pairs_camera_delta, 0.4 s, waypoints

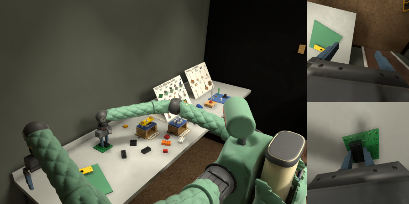R -335 285 1697, -2 90 43, -59 34 -73, 31. L -422 299 974, -2 91 42, -64 32 -70, 110. Base. Camera 1009, 2 -90 -43

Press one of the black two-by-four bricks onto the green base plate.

R: position x=-1 y=+0 z=+0 rotation rx=+0.0 ry=+0.1 rz=-0.2 grip=+15 | L: position x=+0 y=+0 z=+0 rotation rx=-0.1 ry=+0.0 rz=+0.0 | base forward=+0 left=+0 turn_left=+0.0
